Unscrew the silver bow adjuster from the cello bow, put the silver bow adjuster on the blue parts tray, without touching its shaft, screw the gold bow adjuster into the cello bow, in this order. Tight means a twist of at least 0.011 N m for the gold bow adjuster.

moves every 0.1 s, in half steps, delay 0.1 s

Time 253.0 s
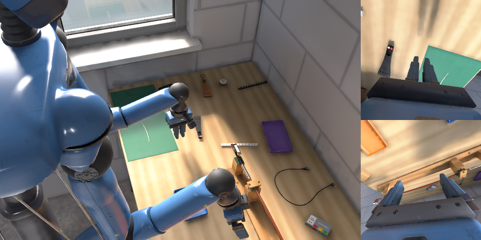C547 R547768395534594506492496600094e460756380 L499801517500600499408500461015e427753485

L488500610503498500500
L488500610503496500500
L488500610
L488500607500498500500
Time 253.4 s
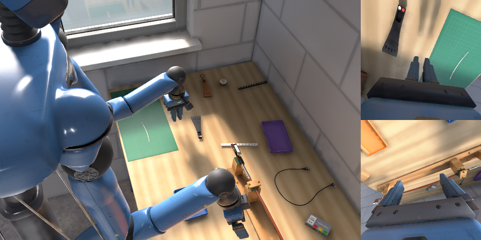C547 R547768395534594506492496600094e460756380 L497801538500600500409500459015e432751494

L488502607500498500500
L488502610503496500500
L488502610
L486504606
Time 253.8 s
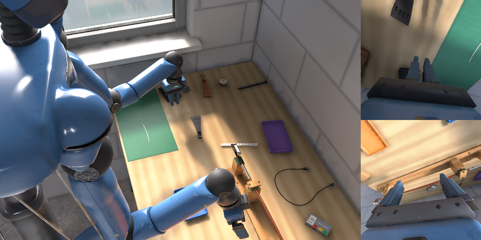C547 R547768395534594506492496600094e460756380 L494802565500600500410500457015e438745508

L488506601500498500500
L487508593
L489512573
L489516552503498500500
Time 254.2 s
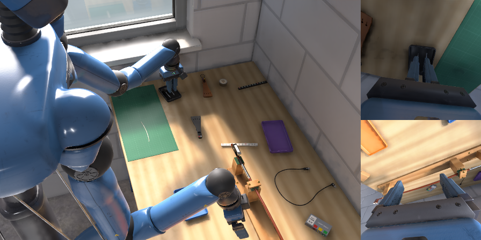C547 R547768395534594506492496600094e460756380 L491804583500600499410500456015e442736522

L492514530
L497508513
L499502504
hold
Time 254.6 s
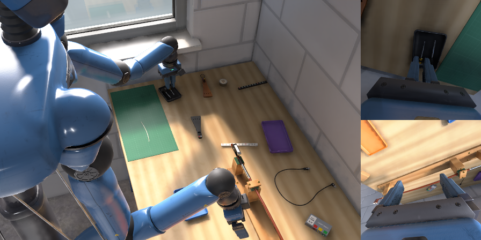C547 R547768395534594506492496600094e460756380 L490807589500600500411500455015e443733525

hold
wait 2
L500502500
L500504500500504500500
L499508501499506499500
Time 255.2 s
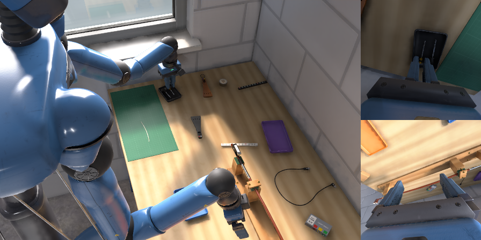C547 R547768395534594506492496600094e460756380 L490807589500600500410500456015e443733525

L497510503499504499500
L499510504500502500500
L500510503
L499510501
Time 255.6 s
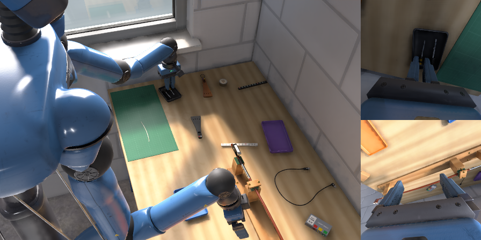C547 R547768395534594506492496600094e460756380 L489809589500600500409500458015e444732527

L499510501
L500510500
L500510500
L500510500
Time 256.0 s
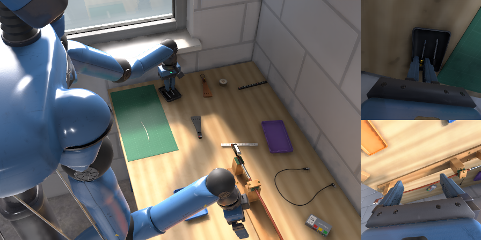C547 R547768395534594506492496600094e460756380 L489812590500600500409500458015e444731528

L500500500
hold
hold
hold
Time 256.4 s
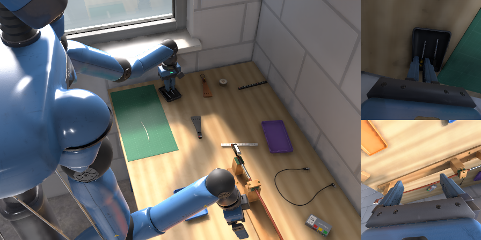C547 R547768395534594506492496600094e460756380 L490812590500600500409500458015e444731528

hold
hold
hold
L499500499500500500485
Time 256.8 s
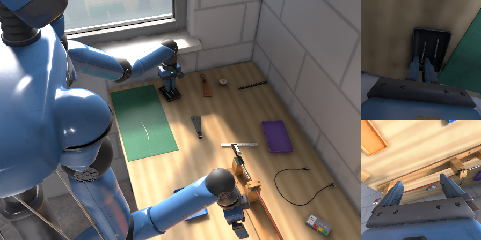C547 R547768395534594506492496600094e460756380 L489812590500600500409500458015e444731528

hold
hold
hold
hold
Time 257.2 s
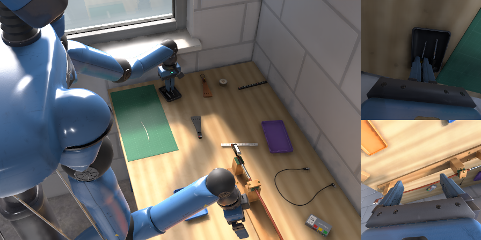C547 R547768395534594506492496600094e460756380 L489812589500600500409500458008e444731527

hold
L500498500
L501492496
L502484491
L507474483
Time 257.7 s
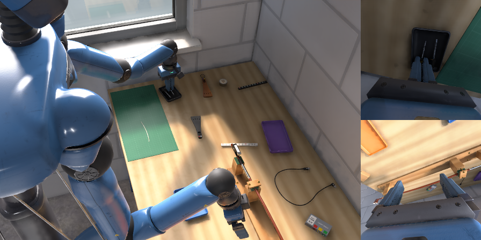C547 R547768395534594506492496600094e460756380 L489811589500600500409500458008e443732526

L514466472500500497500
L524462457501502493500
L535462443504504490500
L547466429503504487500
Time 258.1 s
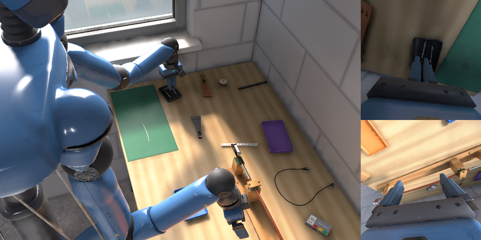C547 R547768395534594506492496600094e460756380 L494803582504600501409504459008e441739517

L556470419503504484500
L560472414505504483500
L559474416506504481500
L560478414506504481500
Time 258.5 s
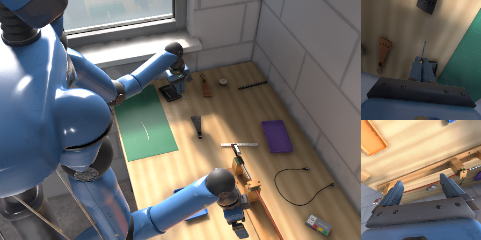C547 R547768395534594506493496600094e460756380 L506796564516599505409516462008e438746505

L560482414506504481500
L560484414506506481500
L560484414506506481500
L560488414506504481500
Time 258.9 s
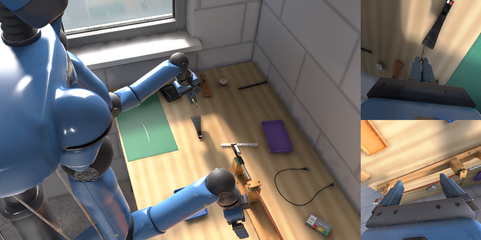C547 R547768395534594506493496600094e460756380 L519792545529595509411531467008e436750495

L560490414506504481500
L560492414507504480500
L559496413509504481500
L559500413507504483500
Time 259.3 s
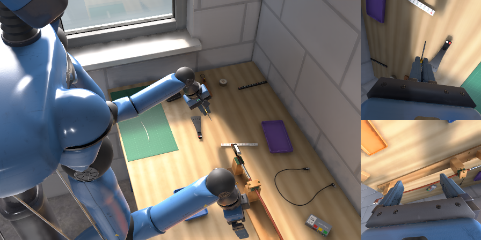C547 R547768395534594506492496600094e460756380 L532790526543589513415545471008e434751487

L555502417506504484500
L547502426505504486500
L538500440505504488500
L524500455
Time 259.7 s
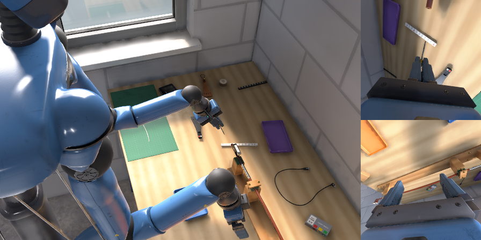C547 R547768395534594506492496600094e460756380 L543791509553583516420555476008e435752482

L515500468500500497500
L506500481
L504500490
L501500496
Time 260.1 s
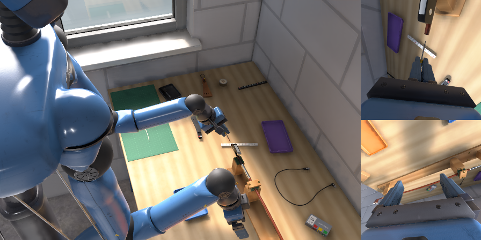C547 R547768395534594506492496600094e460756380 L546791503555582517421557477008e436751481

hold
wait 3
L500498500
L501498496
L505498491
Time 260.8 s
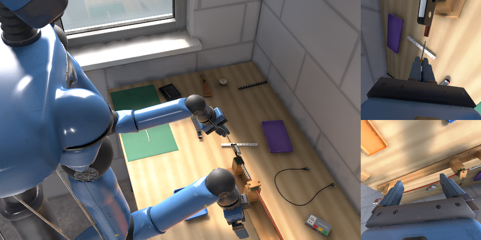C547 R547768395534594506492496600094e460756380 L546791502555582516421557476008e436751481

L504498490
L504498490
L502500491
L501500493
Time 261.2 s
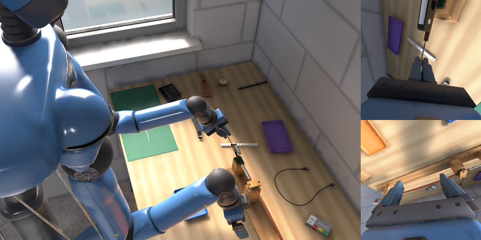C547 R547768395534594506492496600094e460756380 L547791500555582516421557476008e436751480

L501500493
L500500494
L501498496
L502498494
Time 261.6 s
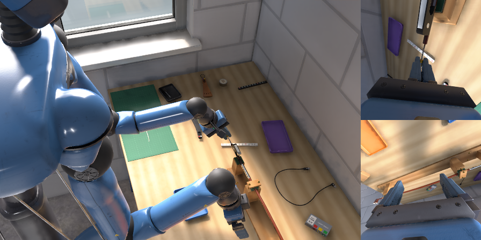C547 R547768395534594506492496600094e460756380 L547791499555582517421557476008e437751480

L502498491
L503498487499502499500
L503500487
L502498489
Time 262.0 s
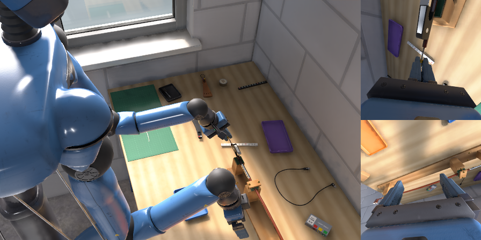C547 R547768395534594506492496600094e460756380 L548791496555582516421557477008e437751479

L502498489
L502498489
L502498489
L503498487
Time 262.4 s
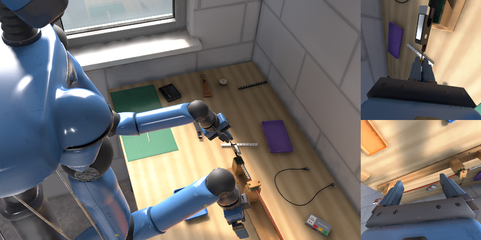C547 R547768395534594506492496600094e460756380 L549791494555582516421557477008e437751479

L505498486
L503498484
L503498484
L503498484
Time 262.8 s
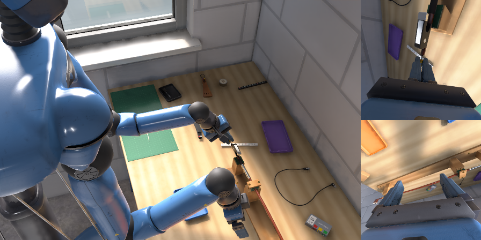C547 R547768395534594506492497600094e460756380 L550791492555582516421557477008e438751478

L503498487
L500498500500500500500
hold
hold
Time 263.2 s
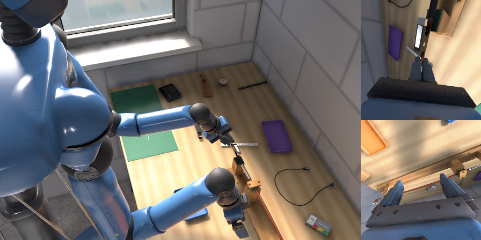C547 R547768395534594506493496600094e460756380 L550791492555582516421557477008e438751478

hold
hold
hold
L499498499500500500510
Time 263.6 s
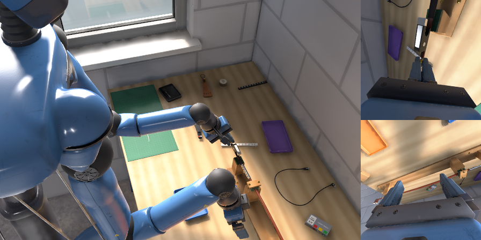C547 R547768395534594506493496600094e460756380 L550791492555582516421557477008e438751478

L499498499501500499508
hold
hold
hold
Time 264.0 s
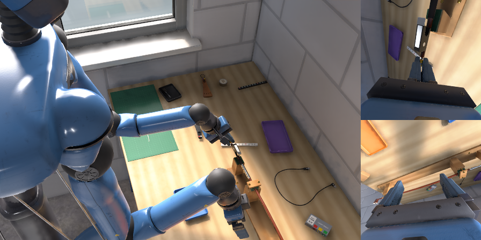C547 R547768395534594506492496600094e460756380 L550791491555582517422558477016e438751478

hold
hold
L503498505
L505494512
L512508513
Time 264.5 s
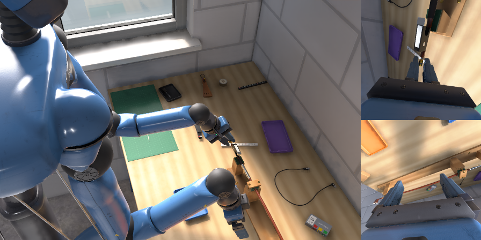C547 R547768395534594506492496600094e460756380 L550790492555582517422558477016e438750478

L523534513
L536550513
L539556513
L529542510
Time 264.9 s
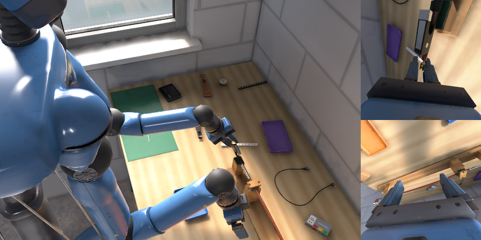C547 R546768395534594506492496600094e460756380 L555799494555582516421557477017e445748479

L506522502
L484494497499500499500
L467466489
L458450487
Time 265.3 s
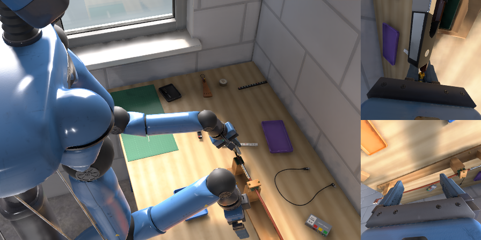C547 R547768395534594506492496600094e460756380 L556801495556582516422558477016e442749479

L457448486
L473460492
L500474500
L522500506
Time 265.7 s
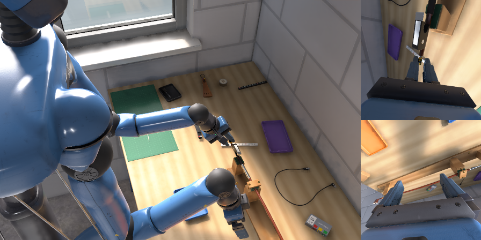C547 R547768395534594506492496600094e460756380 L549791493556581516422558477016e438751478

L532534509
L538552512
L538552512
L527540508
